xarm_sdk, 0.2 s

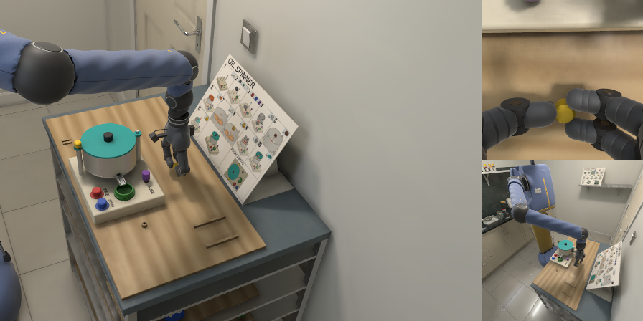R 891 -133 53, 0 0 -100, -28 96 0, 8, tips 0 -17 158, 15 12 160, -15 13 160. Base. Camera 807 -1327 1141, 17 74 -65, 98 -14 11
arm.set_servo_cartesian([890.8, -132.7, 53.2, 179.8, -0.1, -163.7])
arm.set_gripper_position(42)
arm.move_thumb(0.0, -17.1, 158.0)
arm.move_index(15.2, 12.4, 159.7)
arm.move_middle(-15.2, 13.4, 159.8)
base.move(0.0, 0.0, 0.0)

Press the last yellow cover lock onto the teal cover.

arm.set_servo_cartesian([879.9, -129.0, 102.6, 179.7, -0.1, -167.7])
arm.set_gripper_position(0)
arm.move_thumb(0.0, -11.1, 156.0)
arm.move_index(15.2, 7.4, 157.7)
arm.move_middle(-15.2, 7.4, 157.8)
